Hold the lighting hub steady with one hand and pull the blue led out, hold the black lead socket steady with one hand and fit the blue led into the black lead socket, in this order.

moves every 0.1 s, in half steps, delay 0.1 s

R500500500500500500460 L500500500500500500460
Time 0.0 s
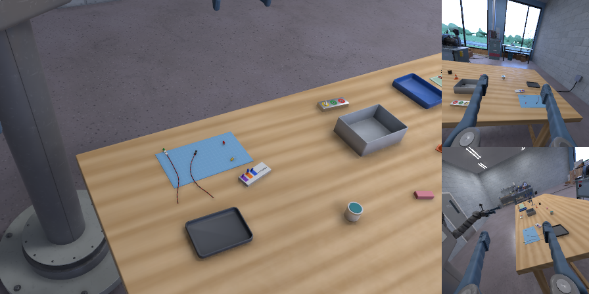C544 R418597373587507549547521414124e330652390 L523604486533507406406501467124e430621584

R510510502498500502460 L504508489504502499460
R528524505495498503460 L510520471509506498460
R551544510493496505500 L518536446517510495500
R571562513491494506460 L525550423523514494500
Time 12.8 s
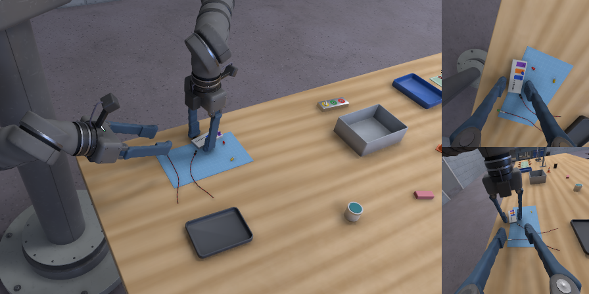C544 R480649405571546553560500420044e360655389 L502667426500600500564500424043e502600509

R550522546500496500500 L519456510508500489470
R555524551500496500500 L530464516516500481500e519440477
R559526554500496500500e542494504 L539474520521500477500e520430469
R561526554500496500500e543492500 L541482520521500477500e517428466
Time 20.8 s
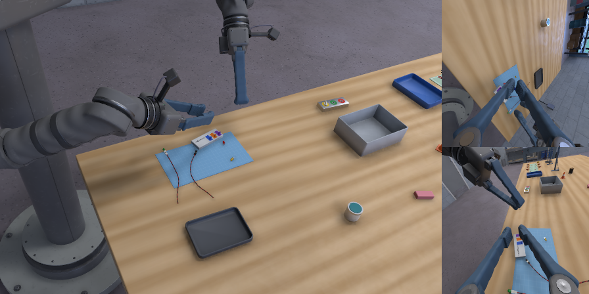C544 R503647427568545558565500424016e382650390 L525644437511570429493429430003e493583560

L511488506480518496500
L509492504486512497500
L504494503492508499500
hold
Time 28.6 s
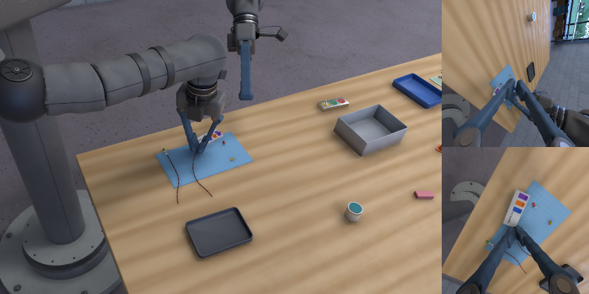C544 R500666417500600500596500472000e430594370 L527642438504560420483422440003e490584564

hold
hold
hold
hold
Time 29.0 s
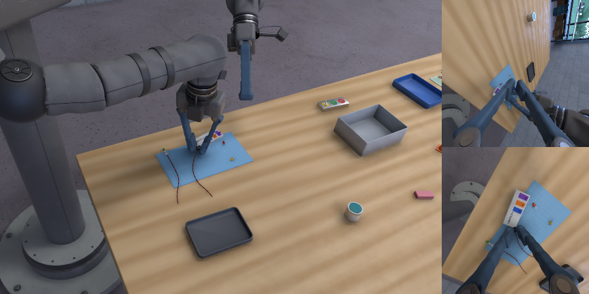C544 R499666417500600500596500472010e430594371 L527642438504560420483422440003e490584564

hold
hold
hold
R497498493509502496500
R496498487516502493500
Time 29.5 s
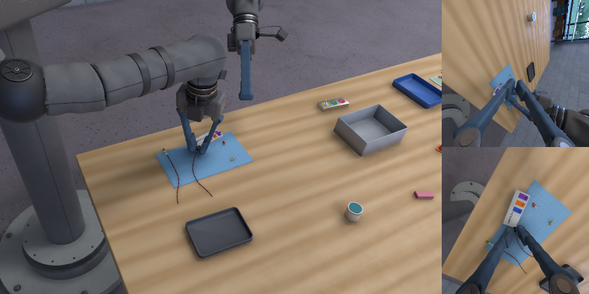C544 R499666417500600500596500472010e430594371 L527642438504560420483422440003e490584564

R496500487515502495500
R497504493
R498510500504500501500
R500514500
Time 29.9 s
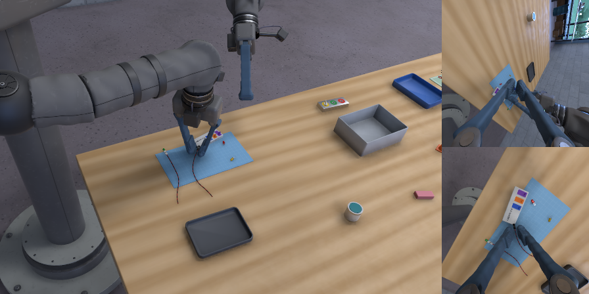C544 R499666415503600508596499471010e427596366 L527642438504560420483422440003e490584564

R500516500
R502514500
hold
hold
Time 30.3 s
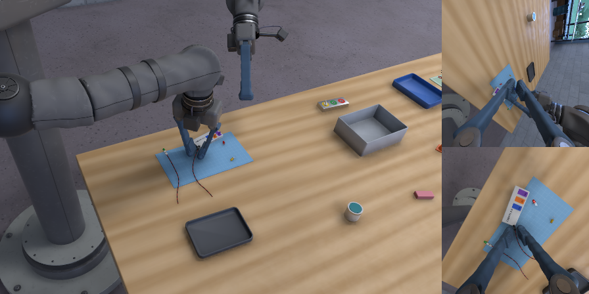C544 R499668415503600509596500471010e426598366 L527642438504560420483422440003e490584564

hold
R500506498500500500495
R500506498500500500495
R500506498500500500495
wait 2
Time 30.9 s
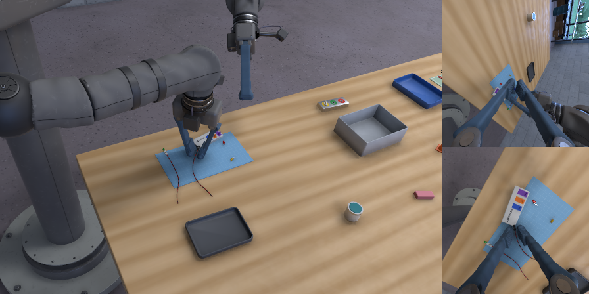C544 R499669415503600509596500471005e426598366 L527642438504560420483422440003e490584564

hold
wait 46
R500498500
R500494500
R498488498507500497500
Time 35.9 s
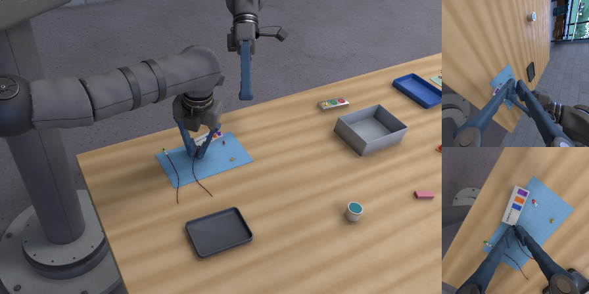C544 R499669415503600509596500471004e426598366 L527642438504560420483422440003e490584564

R496486497515500497500 L498500498
R497490493523498494500 L490506490
R495494495529498495500e461536468 L481514480
R495494493534498494500 L468524467
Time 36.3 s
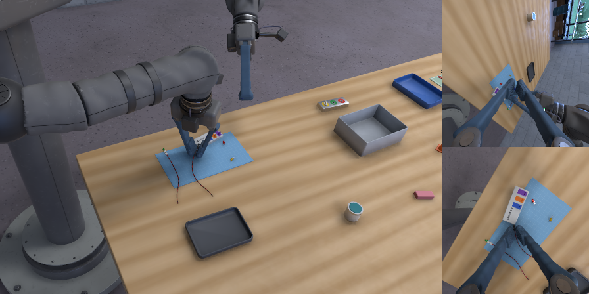C544 R499667415504599515596501471004e424599363 L527642438504560420484422440003e490584564

R496494491536498493500 L459530458
R496494491536498493500 L450534450e516516468
R495494493534498492500 L447536447
R495496495532498494500 L445538445
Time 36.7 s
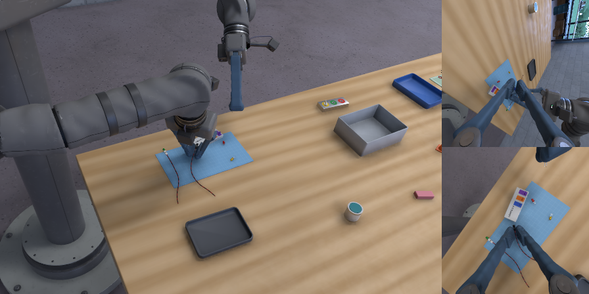C544 R498666414508593535596503473004e416605357 L520647431504560420484422440003e492587560

R497496495527498495500 L447538447500502500500
R496496497521498496500 L454534451
R499498496515498497500 L463530458
L473524468
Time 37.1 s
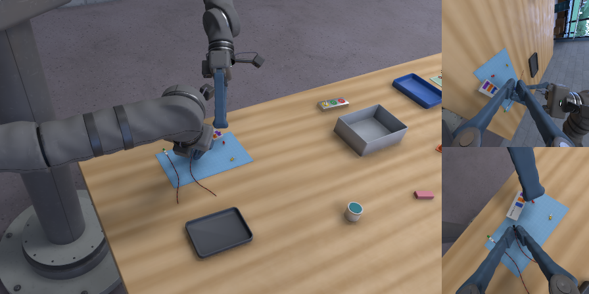C544 R497665413510586551597504474004e411610355 L511653422504560420483422440003e494592553

R500500498 L486518477
L492510486
hold
hold
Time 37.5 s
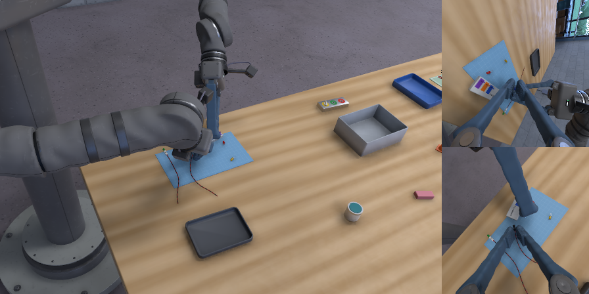C544 R497665412510584553597504475004e410611355 L508656417504560420483422440003e495596549

hold
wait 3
L496502501
L489502502
L481502505
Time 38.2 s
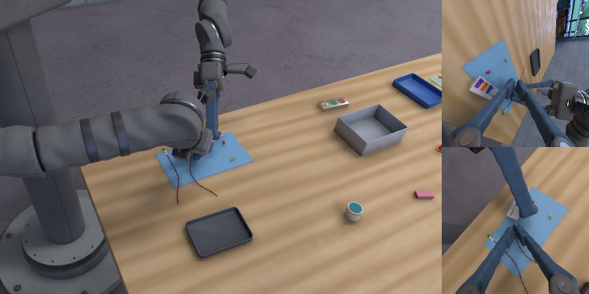C544 R497665412510584553597504475004e410611355 L508657417504560420483422440003e495596549

L477502506498500498500
L474502507
L475504505
L480506500
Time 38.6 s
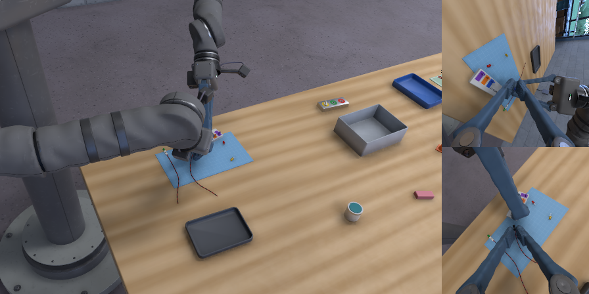C544 R497665412510584553597504475004e410611355 L503657418504559420482421441003e493598551

L487508495
L493506493
L497504493
hold
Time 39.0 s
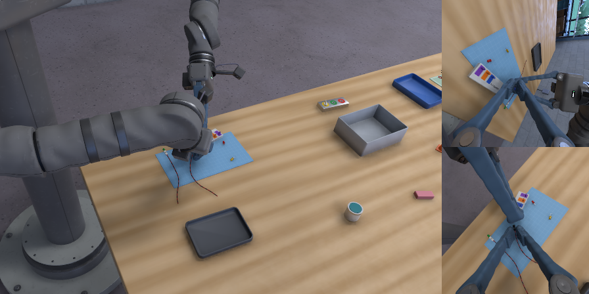C544 R497665412510584553597504475004e410611355 L501658417504559420482421441003e493600551

hold
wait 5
L498502500502502500500
L498502498
L499502496e507492493
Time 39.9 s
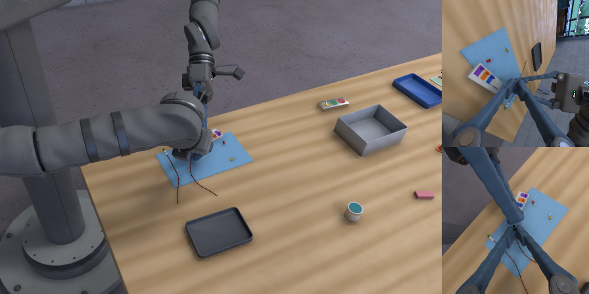C544 R497665412510584553597504475004e410611355 L501659417504560420482422441003e493600550

L499502496
L499502496500500502500
L499504496
L499504496
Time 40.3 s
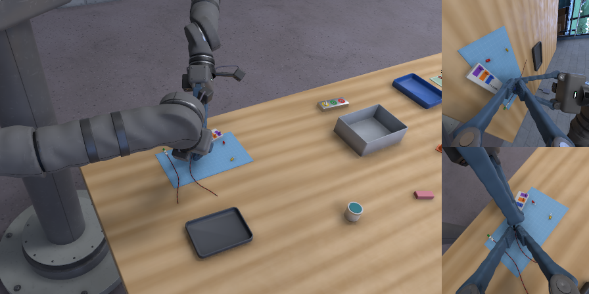C544 R497665412510584553597504475004e410611355 L501659416503560420482422440003e494599549

L497504493
L497504493
L497504493
hold
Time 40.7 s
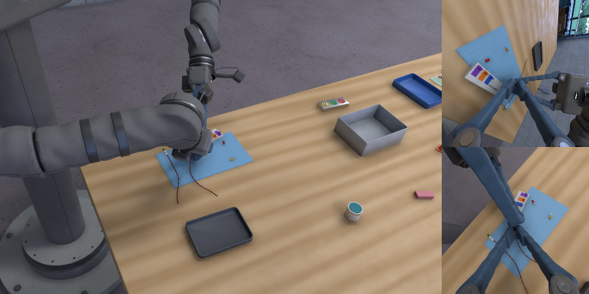C544 R497665412510584553597504475004e410611354 L500660416503560420482422441003e494600549

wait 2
L498502498
L498504498
L497504495
L497506493
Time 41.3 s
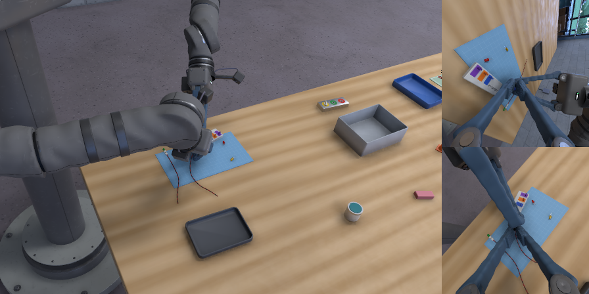C544 R497665412510584553597504475004e410611354 L500660415503560420482422441003e494600548

hold
hold
L499504496
hold
hold
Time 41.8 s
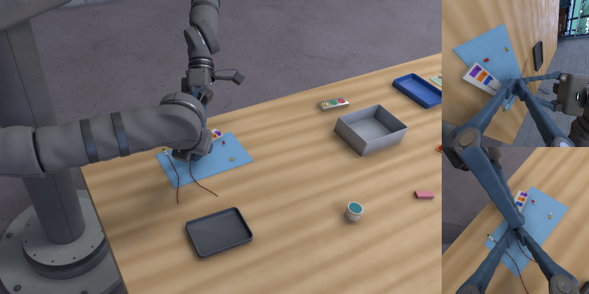C544 R497665412510584553597504475004e410611354 L500660415503560420482422441003e494601548

hold
L498500502
L499496506
L501496506
hold
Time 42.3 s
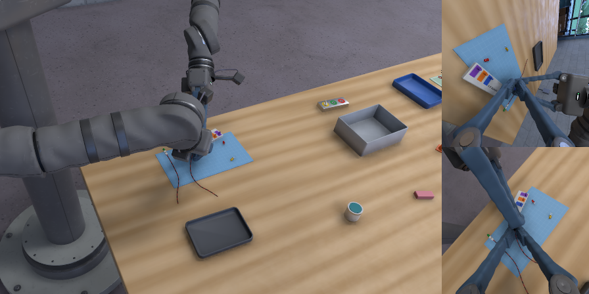C544 R497665412510584553597504475004e410611355 L500660415503560420482422441003e494601548

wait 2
L500500500
L498502498500500500510
L498502498500500500507
hold
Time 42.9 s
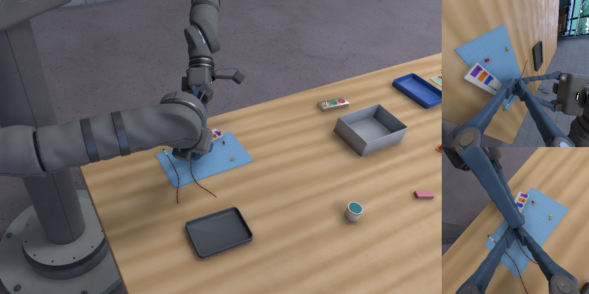C544 R497665412510584553597504475004e410611355 L500660415503560420482422441003e494600548

hold
hold
hold
hold
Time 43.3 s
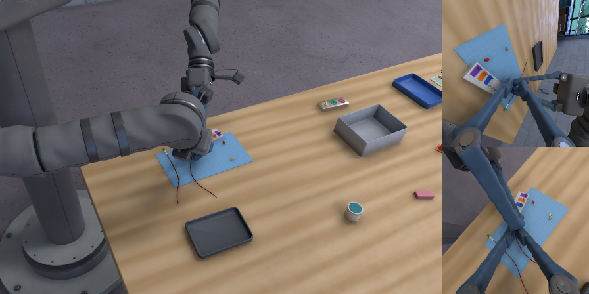C544 R497665412510584553597504475004e410611355 L500660415503560420482421441013e494601548

L501496504
L502490511
L503484519
L504482523
L504482523
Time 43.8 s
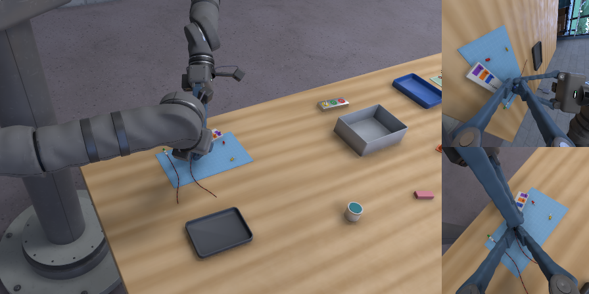C544 R497665412510584553597504475004e410611355 L500659417503560420482422441013e493600550

L503484519
L502490513
hold
hold
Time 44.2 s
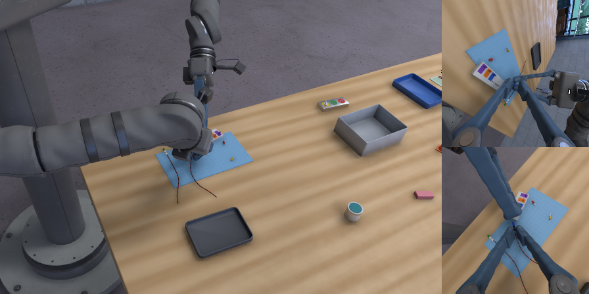C544 R497665412510584553597504475004e410611355 L501656420503560420482421441013e493597553

hold
R500500500493500503500 L512498525502498500500
R500502500485502503500 L521496549506494501500
R500502502475502505500 L531494573509492504500
R500504500466502508500 L532494579511490506531e486452550
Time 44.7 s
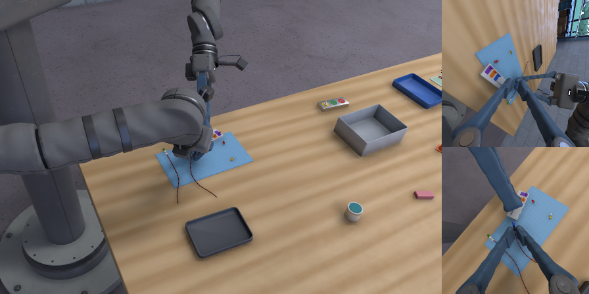C544 R497665413509587549597504474004e411610355 L503656425504561421484423439013e492595556

R500506498460500509500 L534496580513488507500e485450548
R500506498457500510500 L532496577513488507500
R500504500455502510500 L529496571513488507500
R500504498455502510500 L527496562513488509500
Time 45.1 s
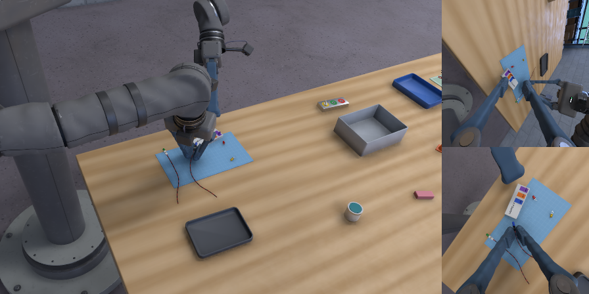C544 R497666412505596528596503473004e417603357 L509655439507567426491427433043e489587564

R498504498455502510500 L519496548515488509500
R498504498457502510500 L514498535515486507500
R500502498462502509500 L508500520515486507500
R500502498468500508500 L504502509513488507500
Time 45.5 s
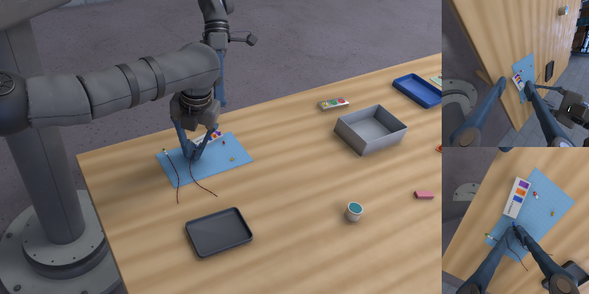C544 R497667412499600502596501471004e426595364 L512654447510573433500432426044e487583569

R500504498479500504500 L500502502513488507500
R500508500487500502500e515484519 L500502500513488507500
R500508500e507490507 L500502502515488507500
R500506500498500502508 L502500500513488507500
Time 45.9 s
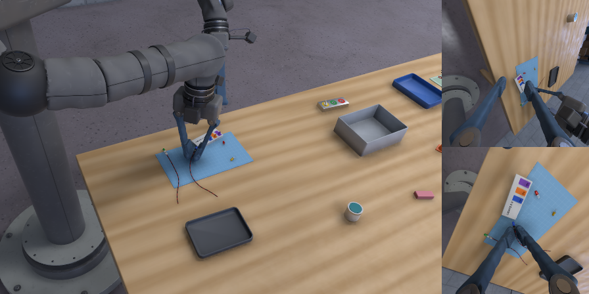C544 R497668412497599490596500471004e431591370 L512655448511579439508438422044e488583567

L500500500509492504500
hold
hold
R500498500 L500500500502498502500
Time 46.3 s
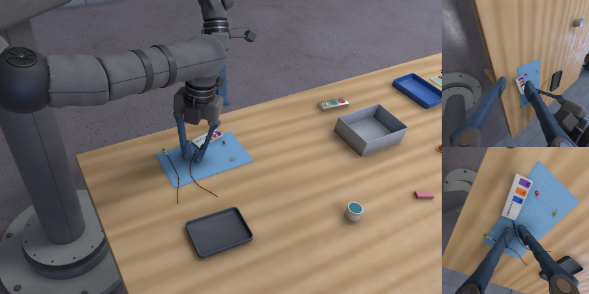C544 R497668412496599489596500471014e432590371 L512655448512582444513443419044e490583565

R500488500 L500502502509492506500
R498476500500500498500 L500502502519482510500
R491462494501500494500 L497504495524476513500
R480454488500500488500 L494506487528474513500
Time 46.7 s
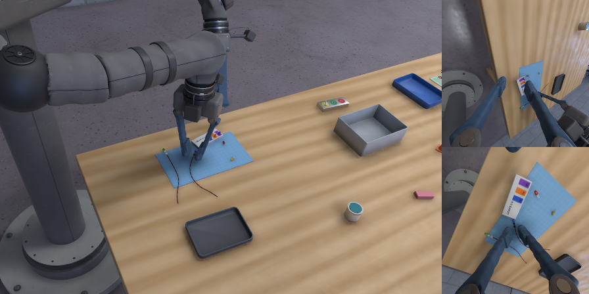C544 R497667412497599489596500471014e432589371 L512655448512585448518447417044e491583563

R464452475501500476500 L489508473530474514500
R448454464501500464500 L483510460530474514500
R435456455500500457500e411484379 L477512449530472514500
R429456456500500455500e407472387 L473514440530472514500
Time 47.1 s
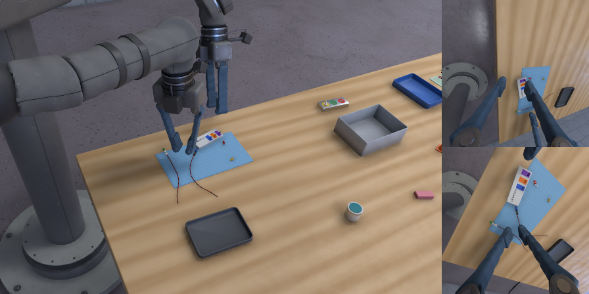C544 R490658407513599489594484471014e425586358 L510656443511594467538465414044e498585550

R434458463502500460500e412462404 L471516438530472514500
R439464466503500464500 L472516436530474514500
R452472473501500472500 L472516442530474514500
R463478479500500480500 L475514448528474513500
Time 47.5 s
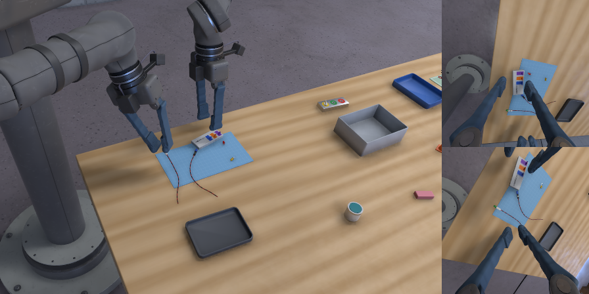C544 R479651400537592490588462470014e410581340 L505659433506599485554484417044e505587528

R480486488500500488500 L481510460522478510500
R491494494 L487506471517484509500
L493502484509490506500
hold
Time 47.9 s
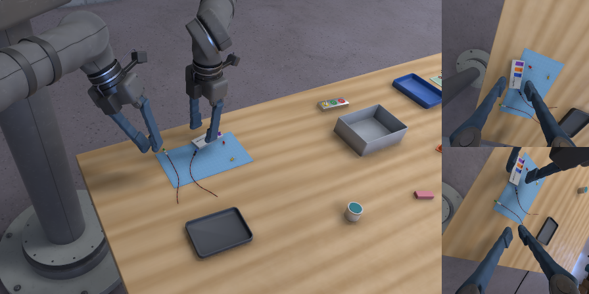C544 R475648398544589490584455470014e402581334 L502661426501600498564498423044e506587510

hold
hold
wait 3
L500514500
L500528500
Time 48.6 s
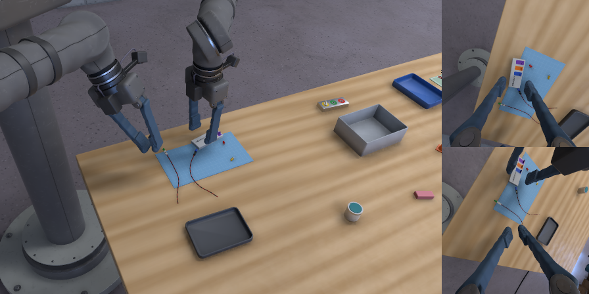C544 R475648398544589490584455470014e403581334 L502661425500600500565500424044e506587509

L498540500
L498538498500502498500
L500530498
L500518500
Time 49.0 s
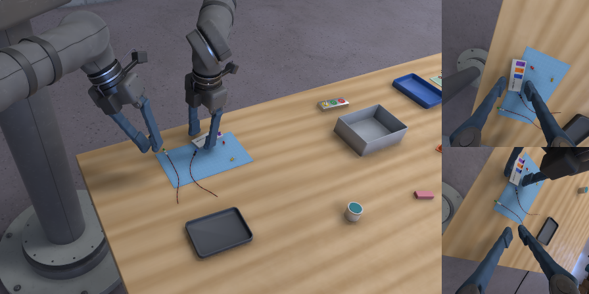C544 R475648398544589490584455470014e403581334 L502666425500600500565500424044e505590508

L502508500
hold
hold
L500506502502498500478
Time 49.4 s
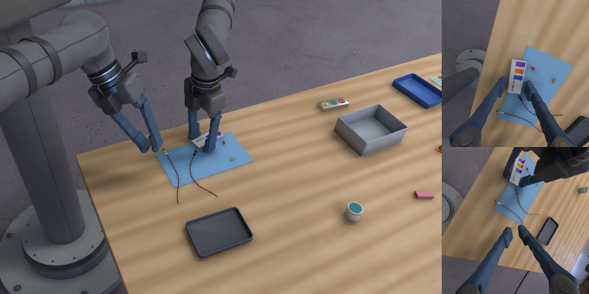C544 R475648398544589490584455470014e403581334 L502668425501600500565499424043e505591508

hold
hold
hold
hold
hold
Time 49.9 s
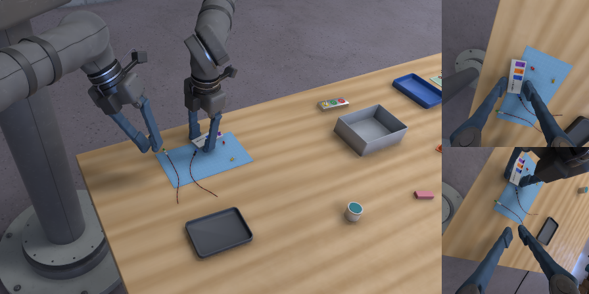C544 R475648398544589490584455470014e403581334 L502668425501600500565499424031e505591508

hold
hold
L499494504e504488501
L500484502500502502500
L502472500500508502500
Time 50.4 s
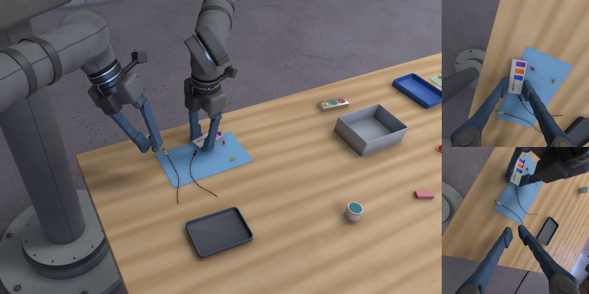C544 R475648398544589490584455470014e403581334 L502668425501600500565500424030e505591508

L505468497500514500500
L511476494500526500500
L516488491500538500500
L519496487502546500500
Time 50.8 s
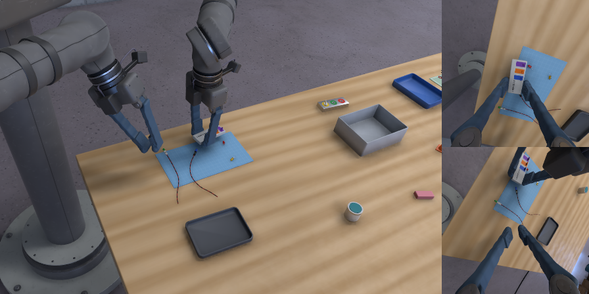C544 R475648398544589490584455470014e403581334 L503664425501600500559500420030e506587508

L519498487500548500500
L519498487500548500500
L518500489500548500500
L521498488500550500500
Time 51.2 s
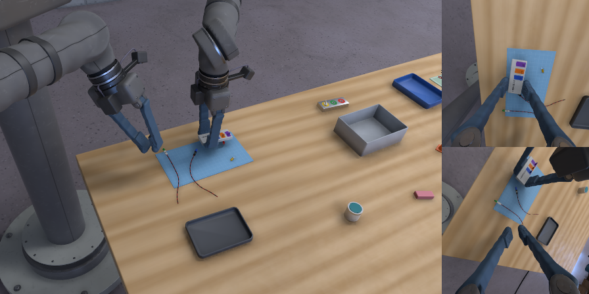C544 R475648398544589490584455470014e403581334 L506663423500600500535500406030e507584505

L521498488500548500500
L521500488500548500500
L519498487498548500500
L519498487498550498500
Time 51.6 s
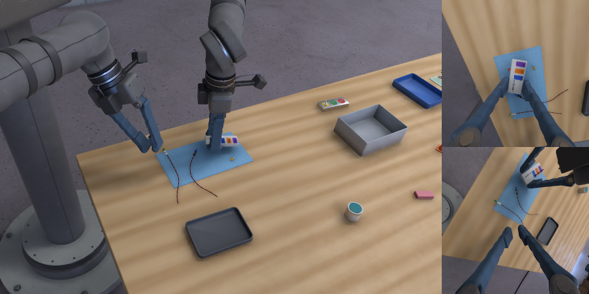C544 R475648398544589490584455470014e403581334 L509663421500600501510501400030e507582502

L518498489500548500500
L521500488500548500500
L521498488500548500500
L520500490500548500500
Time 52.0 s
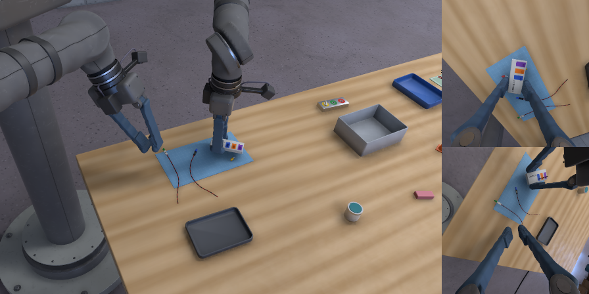C544 R475648398544589490584455470014e403581334 L513663419500600500477500403030e507579500

L518498489500548498500
L519500487500548500500
L521498488500550500500
L521500488500550500500
